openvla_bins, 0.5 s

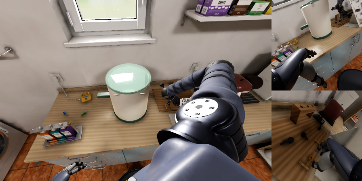R 302 114 867, 0 68 73, 96 -20 19, 21, tips 15 22 124, 16 72 125, 6 44 74, -10 40 66, -21 39 60. L -262 415 475, 33 59 74, -7 80 -60, 96, tips 15 12 123, 21 -106 124, 4 -106 125, -13 -107 122, -28 -104 102. Base. Head -44 47. Camera 776, 0 -68 -73

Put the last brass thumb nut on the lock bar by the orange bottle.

129 133 134 128 128 128 55 128 128 128 128 128 128 128 128 128 128 128 128 128 128 128 128 128 128 128 128 128 255 128 128 128 128 128 128 128 128 128 128 128 128 128 128 128 128 128 128 128 128
